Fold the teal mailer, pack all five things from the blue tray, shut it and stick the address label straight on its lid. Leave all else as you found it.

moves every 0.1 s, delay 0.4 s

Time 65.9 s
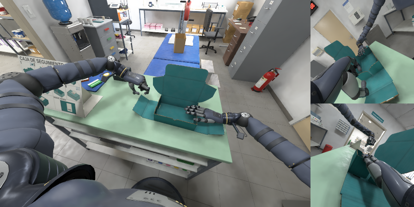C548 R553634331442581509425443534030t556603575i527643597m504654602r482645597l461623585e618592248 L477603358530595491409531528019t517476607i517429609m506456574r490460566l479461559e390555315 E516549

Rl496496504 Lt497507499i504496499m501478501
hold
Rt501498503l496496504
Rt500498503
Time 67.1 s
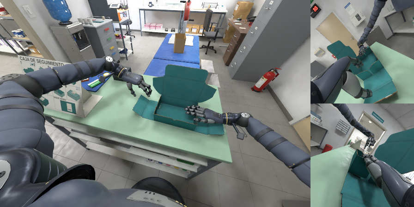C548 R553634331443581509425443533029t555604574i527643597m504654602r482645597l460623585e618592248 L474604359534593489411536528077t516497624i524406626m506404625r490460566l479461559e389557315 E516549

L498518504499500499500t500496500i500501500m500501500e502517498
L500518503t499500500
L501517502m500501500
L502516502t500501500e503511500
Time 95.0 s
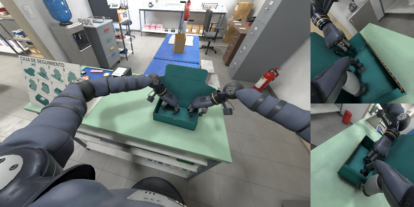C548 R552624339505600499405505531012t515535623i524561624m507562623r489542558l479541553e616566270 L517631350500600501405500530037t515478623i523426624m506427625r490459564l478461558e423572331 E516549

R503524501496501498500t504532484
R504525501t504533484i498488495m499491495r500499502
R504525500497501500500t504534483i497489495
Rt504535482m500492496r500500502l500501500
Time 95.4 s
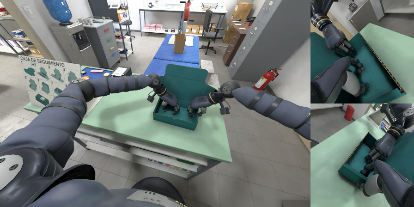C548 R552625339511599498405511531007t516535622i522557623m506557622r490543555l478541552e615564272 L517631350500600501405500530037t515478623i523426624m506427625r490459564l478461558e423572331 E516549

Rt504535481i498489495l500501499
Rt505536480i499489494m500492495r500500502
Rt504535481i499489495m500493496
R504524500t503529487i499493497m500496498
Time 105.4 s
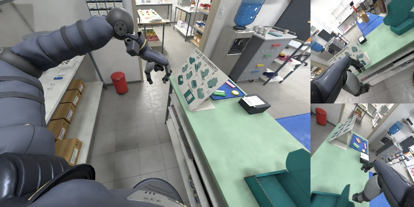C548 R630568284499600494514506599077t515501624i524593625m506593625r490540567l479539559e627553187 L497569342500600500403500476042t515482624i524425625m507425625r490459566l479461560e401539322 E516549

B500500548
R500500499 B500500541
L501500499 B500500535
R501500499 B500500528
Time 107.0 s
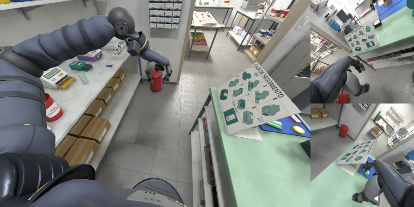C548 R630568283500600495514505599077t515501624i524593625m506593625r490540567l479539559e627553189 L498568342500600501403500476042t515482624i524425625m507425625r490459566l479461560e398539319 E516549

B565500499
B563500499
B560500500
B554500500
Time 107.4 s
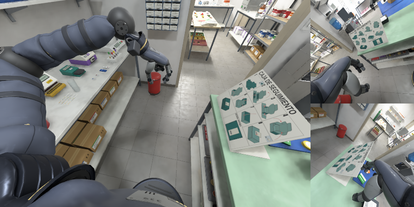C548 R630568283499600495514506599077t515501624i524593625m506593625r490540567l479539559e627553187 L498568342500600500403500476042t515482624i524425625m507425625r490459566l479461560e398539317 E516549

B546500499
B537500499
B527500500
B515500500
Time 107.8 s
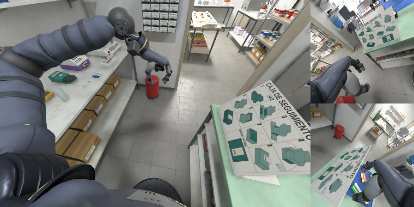C548 R630568283499600494514506599077t515501624i524593625m506593625r490540567l479539559e627553187 L498569342500600500403500476042t515482624i524425625m507425625r490459566l479461560e398539317 E516549

hold
B501500500
hold
B502500500
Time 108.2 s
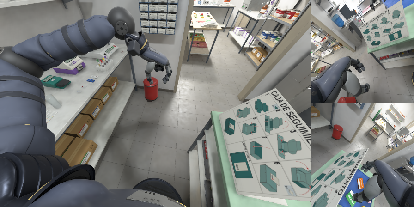C548 R630569283499600494514506599077t515501624i524593625m506593625r490540567l479539559e627553188 L498569342500600500403500476042t515482624i524425625m507425625r490459566l479461560e398539318 E516549

B503500500
B505500500
B505500500
B506500500
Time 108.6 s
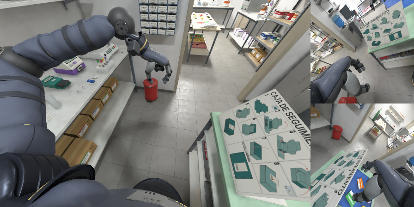C548 R630568283499600495514505599077t515501624i524593625m506593625r490540567l479539559e628553191 L498568342500600500403500476042t515482624i524425625m507425625r490459566l479461560e399539321 E516549

B507500500
B507500500
B508500500
B509500500
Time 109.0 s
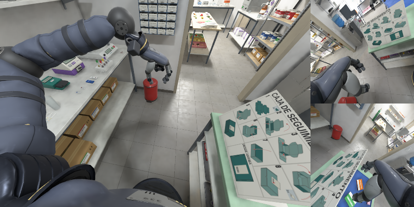C548 R630568283499600494514506599077t515501624i524593625m506593625r490540567l479539559e627553190 L498569342500600500403500476042t515482624i524425625m507425625r490459566l479461560e399539320 E516549

B509500500
B509500500
B510500500
B511500500
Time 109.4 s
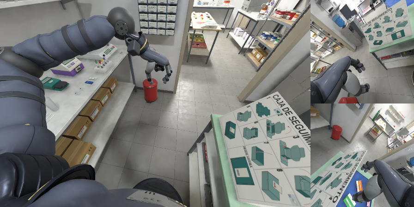C548 R630568283499600494514506599077t515501624i524593625m506593625r490540567l479539559e627553190 L498568342500600500403500476042t515482624i524425625m507425625r490459566l479461560e399539320 E516549

B511500500
B510500500
B510500500
B511500500
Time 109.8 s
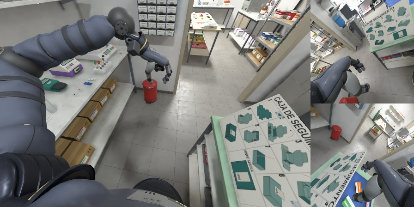C548 R630568283499600494514506599077t515501624i524593625m506593625r490540567l479539559e627553190 L498568342500600500403500476042t515482624i524425625m507425625r490459566l479461560e399539320 E516549

B511500500
B510500500
B510500500
B510500500
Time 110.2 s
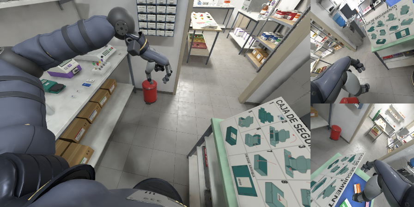C548 R630568283499600494514506599077t515501624i524593625m506593625r490540567l479539559e627553190 L498568342500600500403500476042t515482624i524425625m507425625r490459566l479461560e399539320 E516549

B509500499
B508500499
B508500500
B508500500
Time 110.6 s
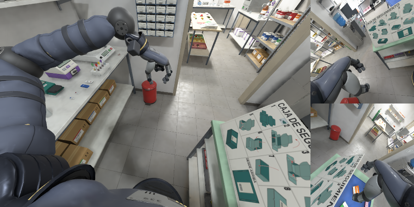C548 R630568283499600494514506599077t515501624i524593625m506593625r490540567l479539559e627553189 L498569342500600500403500476042t515482624i524425625m507425625r490459566l479461560e399539319 E516549

B507500500
B506500500
B505500500
B505500500
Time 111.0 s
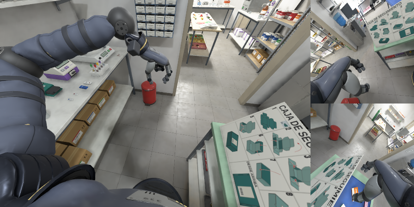C548 R630568283499600494514506599077t515501624i524593625m506593625r490540567l479539559e627553190 L498568342500600500403500476042t515482624i524425625m507425625r490459566l479461560e399539320 E516549

B504500500
hold
B501500500
hold
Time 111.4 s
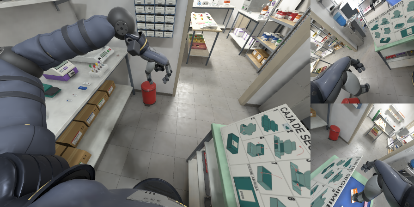C548 R630568283499600494514506599077t515501624i524593625m506593625r490540567l479539559e627553190 L498569342500600500403500476042t515482624i524425625m507425625r490459566l479461560e399539320 E516549

hold
hold
hold
hold
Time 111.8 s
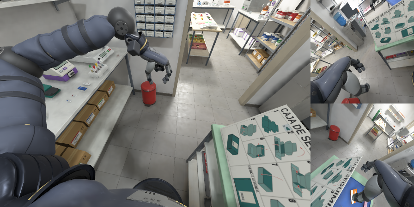C548 R630568283499600494514506599077t515501624i524593625m506593625r490540567l479539559e628553190 L498568342500600500403500476042t515482624i524425625m507425625r490459566l479461560e399539320 E516549

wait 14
B500500507
B500500522
R499500501 B500500540
L497500501 B500500552
R498499500 B502500561
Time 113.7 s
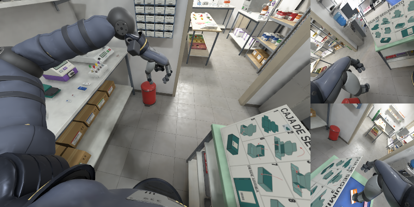C548 R630568283499600494514506599077t515501624i524593625m506593625r490540567l479539559e628553190 L498568342500600500403500476042t515482624i524425625m507425625r490459566l479461560e399539320 E516549

B505500562
B502499540
B500499516
R502500496 B506499502
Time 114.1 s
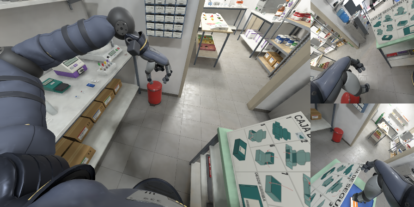C548 R630568283499600494514506599077t515501624i524593625m506593625r490540567l479539559e627553190 L498569342500600500403500476042t515482624i524425625m507425625r490459566l479461560e399539320 E516549

R502499493 L503497495 B520499497
L503500500 B535499499
B546500502
B551500503
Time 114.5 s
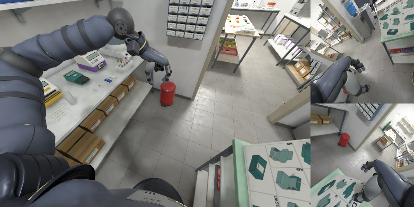C548 R630568283500600494514506599077t515501624i524593625m506593625r490540567l479539559e628553189 L498569342500600500403500476042t515482624i524425625m507425625r490459566l479461560e399539318 E516549

B550500501
B541500501
B527500501
B512500500
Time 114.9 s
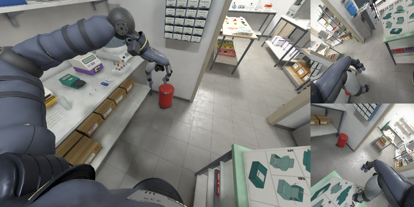C548 R630568283499600495514505599077t515501624i524593625m506593625r490540567l479539559e627553191 L498568342500600501403500476042t515482624i524425625m507425625r490459566l479461560e399539321 E516549

B502500494
B499500483
B500500470
R503501500 B500500460
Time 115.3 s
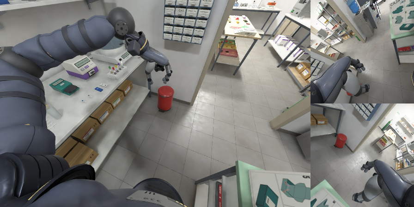C548 R630569283499600494514506599077t515501624i524593625m506593625r490540567l479539559e627553189 L498569342500600500403500476042t515482624i524425625m507425625r490459566l479461560e398539319 E516549

L504501502 B500500451
R501501499 L502500500 B500500443
R499499497 L500499498 B500500436
B499500431
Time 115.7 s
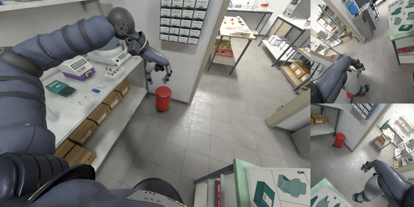C548 R630568283500600494514506599077t515501624i524593625m506593625r490540567l479539559e628553191 L498568342500600500403500476042t515482624i524425625m507425625r490459566l479461560e400539321 E516549

B499500427
R501500500 L501500500 B500500424
B500500422
B500500422
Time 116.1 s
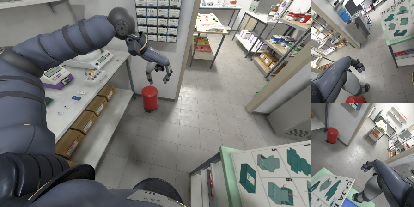C548 R630568283499600494514506599077t515501624i524593625m506593625r490540567l479539559e627553190 L498569342500600500403500476042t515482624i524425625m507425625r490459566l479461560e399539320 E516549

B500500424
B500500428
B500500433
R499500500 L499500500 B500500439
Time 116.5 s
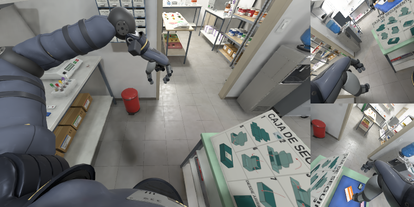C548 R630568283499600494514506599077t515501624i524593625m506593625r490540567l479539559e627553190 L498569342500600500403500476042t515482624i524425625m507425625r490459566l479461560e399539320 E516549

B500500447
B500500456
B499500465
R499499501 L498500500 B499500475
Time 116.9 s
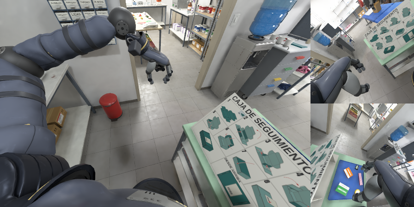C548 R630568283499600495514506599077t515501624i524593625m506593625r490540567l479539559e627553190 L498568342500600500403500476042t515482624i524425625m507425625r490459566l479461560e399539320 E516549

B500500486
R498500502 L498500500
hold
R499500501 L499500501
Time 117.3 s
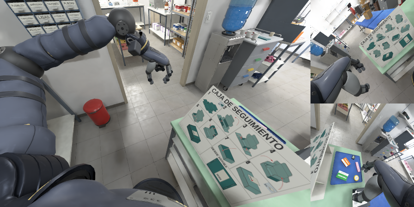C548 R630568283499600495514506599077t515501624i524593625m506593625r490540567l479539559e627553190 L498569342500600500403500476042t515482624i524425625m507425625r490459566l479461560e399539320 E516549

hold
hold
hold
hold
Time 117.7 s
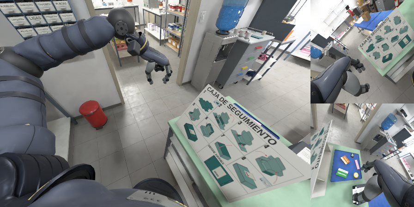C548 R630568283499600494514506599077t515501624i524593625m506593625r490540567l479539559e627553190 L498569342500600500403500476042t515482624i524425625m507425625r490459566l479461560e399539320 E516549

hold
E494500
E475499
E445496
